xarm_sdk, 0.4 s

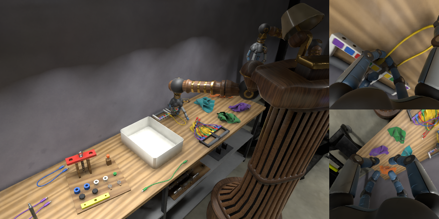R 568 -155 526, 0 0 -100, 81 58 0, 44, tips 0 -32 178, 31 0 179, 0 31 178, -32 0 179. L 698 452 18, -1 0 -100, -88 -47 1, 163, tips 0 148 155, 12 7 179, 0 -34 132, -11 7 179. Base. Camera -905 1088 1170, 80 -26 -54, -28 -96 5
right.set_servo_cartesian([568.5, -155.1, 525.8, 179.8, -0.1, 125.6])
right.set_gripper_position(189)
right.move_thumb(0.0, -31.7, 178.5)
right.move_index(31.5, -0.1, 178.6)
right.move_middle(0.2, 31.4, 178.5)
right.move_ring(-31.7, -0.1, 178.7)
left.set_servo_cartesian([698.4, 451.7, 18.3, 179.3, 0.1, -62.1])
left.set_gripper_position(708)
left.move_thumb(0.0, 148.1, 154.9)
left.move_index(11.7, 7.0, 178.6)
left.move_middle(0.1, -34.2, 132.3)
left.move_ring(-11.1, 6.6, 178.7)
base.move(0.0, 0.0, 0.0)

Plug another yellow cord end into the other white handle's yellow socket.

right.set_servo_cartesian([569.2, -154.8, 525.6, 179.8, -0.1, 125.6])
right.set_gripper_position(190)
right.move_thumb(0.0, -31.8, 178.5)
right.move_index(31.3, -0.1, 178.8)
right.move_middle(0.2, 31.5, 178.5)
right.move_ring(-31.8, 0.0, 178.7)
left.set_servo_cartesian([709.0, 459.7, 18.4, 180.0, 0.1, -62.0])
left.set_gripper_position(709)
left.move_thumb(0.0, 148.2, 154.7)
left.move_index(-4.5, -4.2, 169.0)
left.move_middle(0.1, -33.7, 132.7)
left.move_ring(4.9, -3.5, 169.1)
base.move(0.1, 0.1, 0.0)
